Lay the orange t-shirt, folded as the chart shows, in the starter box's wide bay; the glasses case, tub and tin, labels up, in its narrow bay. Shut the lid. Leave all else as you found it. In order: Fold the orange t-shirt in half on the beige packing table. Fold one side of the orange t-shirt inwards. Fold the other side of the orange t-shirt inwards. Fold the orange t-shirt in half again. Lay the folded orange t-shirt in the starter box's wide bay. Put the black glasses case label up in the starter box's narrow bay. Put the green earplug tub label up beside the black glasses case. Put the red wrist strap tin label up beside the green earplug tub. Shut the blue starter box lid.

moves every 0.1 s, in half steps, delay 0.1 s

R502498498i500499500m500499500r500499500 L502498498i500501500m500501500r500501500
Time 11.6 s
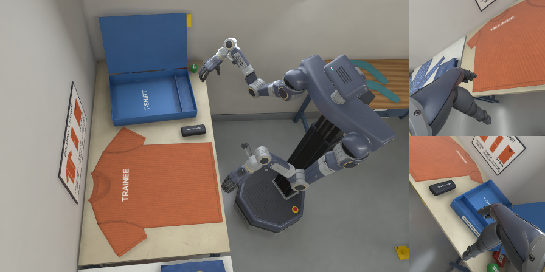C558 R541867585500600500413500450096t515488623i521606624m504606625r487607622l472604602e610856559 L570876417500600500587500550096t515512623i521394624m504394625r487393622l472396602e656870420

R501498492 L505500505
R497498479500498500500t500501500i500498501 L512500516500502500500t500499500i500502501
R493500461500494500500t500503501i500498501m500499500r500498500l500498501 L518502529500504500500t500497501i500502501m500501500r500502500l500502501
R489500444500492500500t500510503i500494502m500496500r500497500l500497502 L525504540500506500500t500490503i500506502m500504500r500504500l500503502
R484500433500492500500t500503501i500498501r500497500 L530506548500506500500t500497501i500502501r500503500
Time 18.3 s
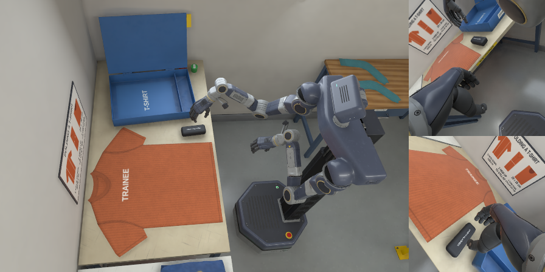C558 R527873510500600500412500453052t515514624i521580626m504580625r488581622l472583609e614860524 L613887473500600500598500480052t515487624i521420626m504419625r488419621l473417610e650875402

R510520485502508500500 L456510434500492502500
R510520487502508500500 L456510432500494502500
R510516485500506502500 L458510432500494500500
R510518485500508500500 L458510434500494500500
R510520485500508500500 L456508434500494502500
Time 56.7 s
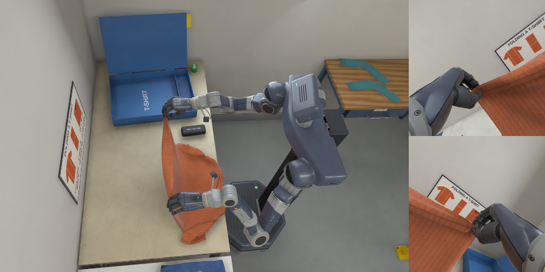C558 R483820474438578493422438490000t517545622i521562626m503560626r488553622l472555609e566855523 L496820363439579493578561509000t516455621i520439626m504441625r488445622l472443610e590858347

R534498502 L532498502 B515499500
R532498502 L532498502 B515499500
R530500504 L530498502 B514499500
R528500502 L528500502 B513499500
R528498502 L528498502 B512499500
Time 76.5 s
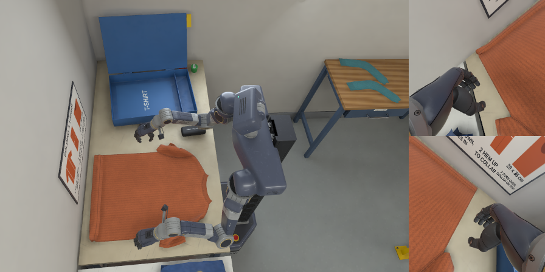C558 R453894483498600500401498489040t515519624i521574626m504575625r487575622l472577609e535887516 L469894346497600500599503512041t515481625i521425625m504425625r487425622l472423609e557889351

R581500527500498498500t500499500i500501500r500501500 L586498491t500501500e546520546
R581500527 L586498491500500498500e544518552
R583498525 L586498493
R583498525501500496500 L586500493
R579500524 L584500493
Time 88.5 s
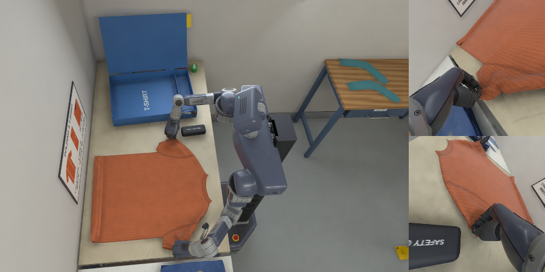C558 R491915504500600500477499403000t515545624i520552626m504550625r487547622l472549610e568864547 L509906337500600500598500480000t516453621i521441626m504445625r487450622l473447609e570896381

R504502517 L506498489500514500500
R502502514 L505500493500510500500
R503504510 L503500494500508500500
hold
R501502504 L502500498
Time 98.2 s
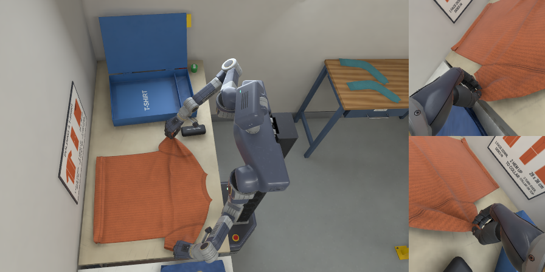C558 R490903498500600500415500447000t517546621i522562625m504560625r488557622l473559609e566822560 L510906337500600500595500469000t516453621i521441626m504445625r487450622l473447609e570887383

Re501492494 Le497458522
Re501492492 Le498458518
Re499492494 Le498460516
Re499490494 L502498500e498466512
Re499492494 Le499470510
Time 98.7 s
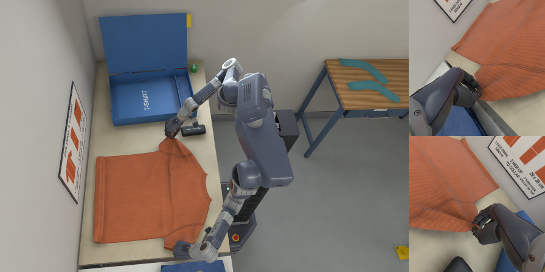C558 R490903498500600500415500447000t517546621i522562625m504560625r488557622l473559609e566820559 L510907337500600500595500469000t516453621i521441626m504445625r487450622l473447609e570875388

R502498498e499494496 Le499476508
Re498492498
R502496498
hold
hold
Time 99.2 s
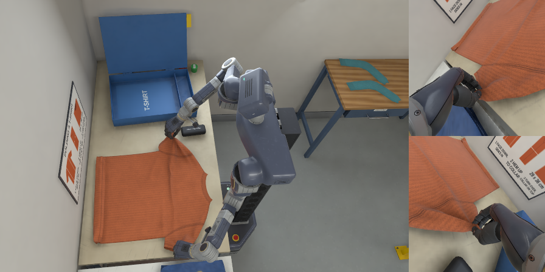C558 R490903498500600500415500447000t517546621i522562625m504560625r488557622l473559609e566818558 L510906337500600500595500469000t516453621i521441626m504445625r487450622l473447609e569870390

hold
hold
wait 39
R510500503 L508498501
R515500506 L516500504
R523498509 L523500509
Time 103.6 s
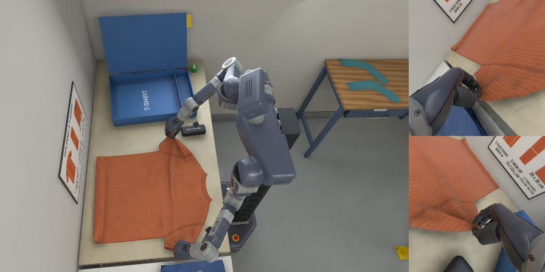C558 R491903498500600500415500447000t517546621i522562625m504560625r488557622l473559609e566817558 L511906337500600500595500469000t516453621i521441626m504445625r487450622l473447609e569870390

R529496512 L529500512
R534496515 L535500513
R536498517 L537502513
R536498517500502498500e511462506 L535502513
R533498512e501460506 L531502512e504494519
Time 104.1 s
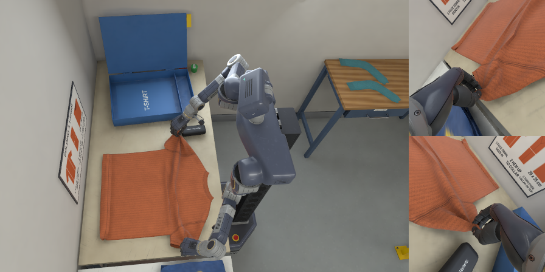C558 R499903502500600500415500448000t517546621i522562625m504560625r488557622l473559609e572811558 L519907340500600500595500469000t516453621i521441626m504445625r487450622l473447609e568869398

R525498509e497468506 L523502509
R517498506e497478504 L517502506
hold
hold
L502500498
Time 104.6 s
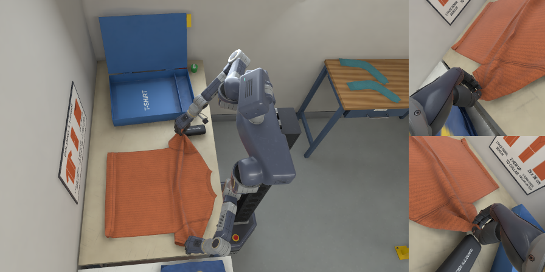C558 R504902504500600500415500448000t517546621i522562625m504560625r488557622l473559609e572804559 L524907342500600500595500469000t516453621i521441626m504445625r487450622l473447609e568868402

hold
hold
hold
L500500498500502500500
hold
hold
L502500498
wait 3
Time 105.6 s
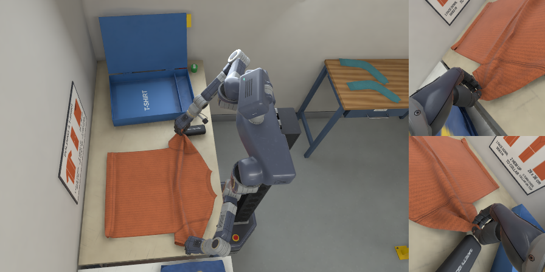C558 R503902504501600500415500448000t517546621i522562625m504560625r488557622l473559609e572804559 L524907342500600500595500468000t516453621i521441626m504445625r487450622l473447609e568868402

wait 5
L505512493
L508524489
L510526487
L509524489
L505516495t502486493i500516494m500506497r500498500l500499501
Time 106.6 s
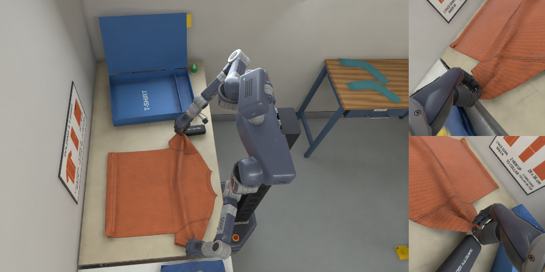C558 R503902504501600500415500448000t517546621i522562625m504560625r488557622l473559609e572804559 L525912340500600500595500468000t516453621i521441626m504445625r487450622l473447609e568868401

R502500500 L502508498t500501500i500506498m500500499r500493500l499494501
Lt499512502i500499499m500495500r500490500l500495500
Lt499514503m501494501l499492500
Lt499514503i500497500r500495500l500494500
Lt500508501i500496500m500496500r500495500l500493500
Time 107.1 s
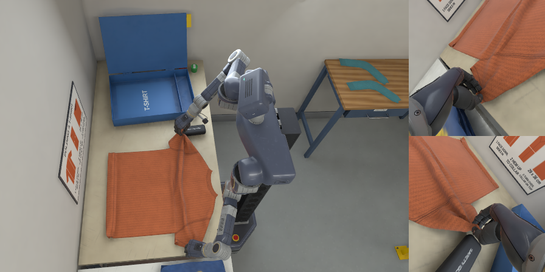C558 R503902505501600500415500448000t517546621i522562625m504560625r488557622l473559609e572804559 L525913340500600500595500468010t515465624i521440625m504440625r487440622l472440609e568868400

L502498498t500504500m500497500
L502496498t500502500i500497500m500497500r500496500l500496500
L500492500t500503500i500496500m500496500r500496500l500496500
L500488500t500504500i500496500m500496500r500496500l500496500
L502482502t500505500i500494500m500495500r500495500l500495500
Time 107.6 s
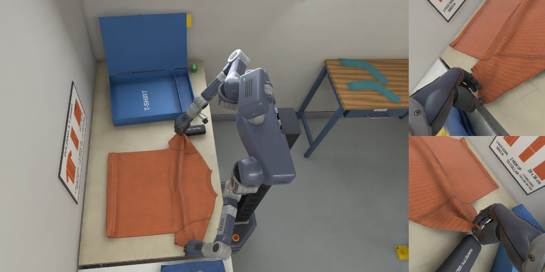C558 R503902504501600500415500448000t517546621i522562625m504560625r488557622l473559609e572804559 L525912340500600500595500468022t515472624i521435625m504434625r487434622l472432609e568868400

L503474504i500496500r500497500
L505466509t500506500i500494500m500495500r500495500l500494500
L506464513t500504500m500496500
L505478511t500503500
hold
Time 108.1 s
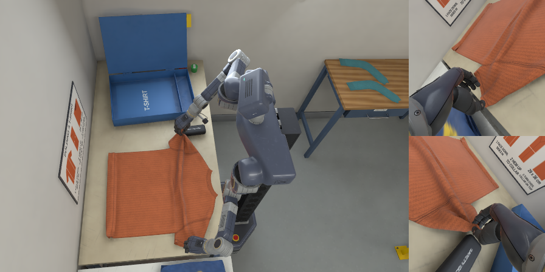C558 R504902505501600500415500448000t517546621i522562625m504560625r488557622l473559609e572804559 L526904342500600500595500468036t515479624i521427625m504428625r487427622l472425609e568868401

hold
hold
R499498496 L501500496
R493500493500498500500 L501498494500498500500 B498500497
R485500490 L501498492500496500500 B495499494
R481498487500496502500 L501500490500496500500 B493499491
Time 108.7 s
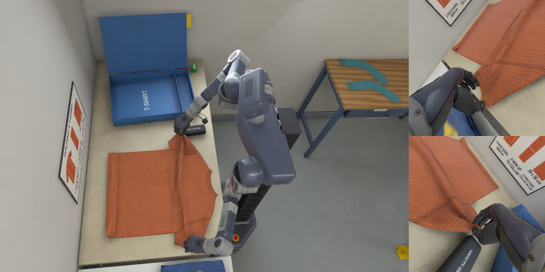C558 R503902504501600500415500448000t517546621i522562625m504560625r488557622l473559609e572805560 L526904342500600500595500468037t515479624i521427625m504427625r487427622l472424609e568868401

R478498483500494502500 L502500488500496500500 B491499489
R468498480500494500500 L500500484500494500500 B490499487
R461498475500494500500 L499500480500494502500 B488499485
R459500472500494500500 L499500478500494502500 B486499483
R457498470500492500500 L499500478500492500500 B485498481
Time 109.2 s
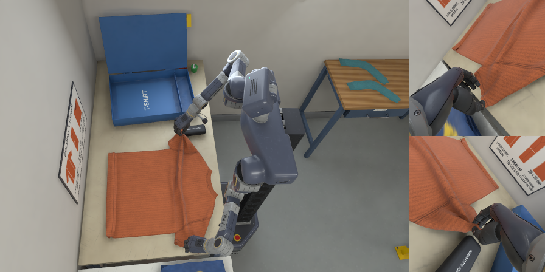C558 R503902504500600500415500447000t517546621i522562625m504560625r488557622l473559609e572808562 L526904342500600500595500468037t515479624i521427625m504427625r487427622l472424609e571869401

R456498470502492502500 L501498476500490500500 B485498480
R453498472500492502500 L499498476500492500500 B485498480
R454498470500492500500 L499500478500492500500 B485498480
R454498470500492500500 L497500477500492500500 B485498481
R456500470500494502500 L499500478500492500500 B486499482
